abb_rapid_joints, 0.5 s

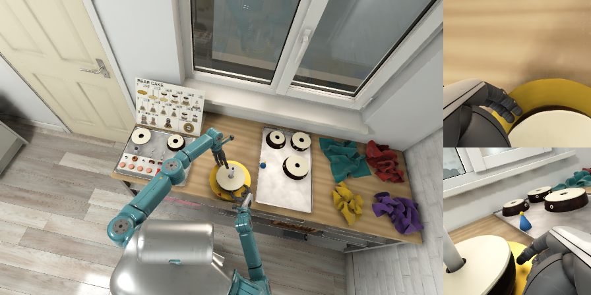R joints 16 23 -34 117 -8 -51 103, 526 -78 49, 46 71 -53, 84 -54 -1, 53, tips 15 1 125, 15 93 126, 6 44 74. L joints 90 0 -78 21 92 -89 78, 608 53 86, -43 -68 -59, -31 -50 81, 69, tips 15 -5 125, 23 -88 126, 6 -88 125. Torso joints 260. Base. Camera 74 -90 1263, 47 15 -87, 42 -90 7
T_ROB_R: MoveAbsJ [16.2,22.6,-34.4,117.4,-7.9,-51.0,102.8], vmax, fine, tool0;
T_ROB_R: g_MoveTo 52.6;
T_ROB_R: Set_thumb [15.4,0.6,124.8];
T_ROB_R: Set_index [15.4,92.7,125.6];
T_ROB_R: Set_middle [6.0,43.7,74.0];
T_ROB_L: MoveAbsJ [90.1,0.2,-77.9,21.3,92.0,-89.1,77.7], vmax, fine, tool0;
T_ROB_L: g_MoveTo 68.9;
T_ROB_L: Set_thumb [14.8,-4.5,124.6];
T_ROB_L: Set_index [23.4,-88.4,125.7];
T_ROB_L: Set_middle [6.3,-88.5,125.5];
Set_torso [260.2];
Set_base [0.0,0.0,0.0];

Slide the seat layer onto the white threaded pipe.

T_ROB_R: MoveAbsJ [16.1,22.9,-34.3,117.6,-7.8,-51.0,102.7], vmax, fine, tool0;
T_ROB_R: g_MoveTo 55.3;
T_ROB_R: Set_thumb [15.2,-0.9,124.9];
T_ROB_R: Set_index [15.3,94.9,125.6];
T_ROB_R: Set_middle [6.0,43.7,74.1];
T_ROB_L: MoveAbsJ [90.3,-0.4,-77.8,19.6,91.9,-89.3,76.7], vmax, fine, tool0;
T_ROB_L: g_MoveTo 69.9;
T_ROB_L: Set_thumb [15.0,-4.9,124.5];
T_ROB_L: Set_index [23.2,-88.9,126.0];
T_ROB_L: Set_middle [6.3,-89.6,125.5];
Set_base [0.0,-0.1,0.0];
